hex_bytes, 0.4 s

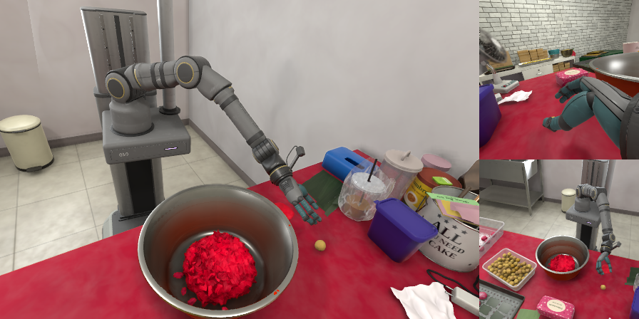R 249 456 468, 79 55 -27, -23 -14 -96, 43, tips 13 11 105, 18 67 106, 4 67 105. Camera 1332, 6 55 83, 99 -11 0

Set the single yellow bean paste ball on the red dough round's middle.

7B087789F88880577C764800800800800800800800800800
